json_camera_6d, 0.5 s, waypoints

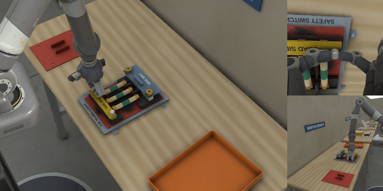R -212 -24 1850, 1 63 78, -56 -64 53, 11, tips 0 -19 157, 30 103 173, 0 15 160, -30 103 173. Base. Camera 2293, -4 -66 -75
{"arm": {"position": [-0.212, -0.024, 1.850], "rotation": [-0.832, 0.439, -0.340, -0.555, -0.644, 0.526], "gripper": 0.011, "thumb": [0.000, -0.019, 0.157], "index": [0.030, 0.103, 0.173], "middle": [0.000, 0.015, 0.160], "ring": [-0.030, 0.103, 0.173]}, "base": [0.000, 0.000, 0.000]}

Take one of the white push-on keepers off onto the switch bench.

{"arm": {"position": [-0.217, -0.062, 1.812], "rotation": [-0.871, 0.390, -0.300, -0.491, -0.683, 0.541], "gripper": 0.000, "thumb": [0.000, 0.003, 0.142], "index": [0.030, 0.109, 0.169], "middle": [0.000, -0.020, 0.132], "ring": [-0.030, 0.109, 0.169]}, "base": [0.000, 0.000, 0.000]}
